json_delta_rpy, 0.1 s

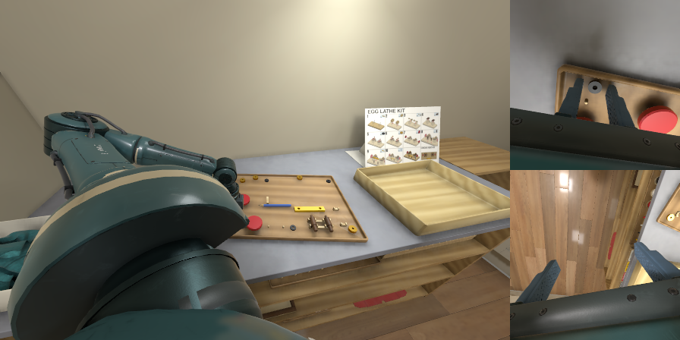R 480 -95 334, 0 0 -100, 0 100 0, 110. L 214 435 21, 0 0 -100, 57 82 0, 34. Base. Head 57 34. Camera 77 74 493, 45 69 -57, 84 -54 0

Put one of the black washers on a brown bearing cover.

{}
